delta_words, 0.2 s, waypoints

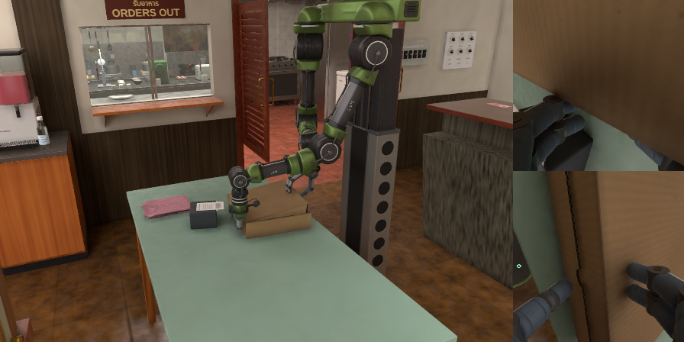R 158 704 1653, -51 85 -15, -81 -53 -25, 51, tips 0 -34 145, 12 35 147, -12 35 147. L -103 761 1512, -18 76 62, 22 64 -73, 25, tips 0 21 145, 12 -21 146, -12 -20 147. Base. Camera 805, -1 34 94, 100 2 0

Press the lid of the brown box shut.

R right 1 down 9 tipright 1 close 3t500500500i500496499m500497500 L right 0 close 1t500500500i500501500m500500500
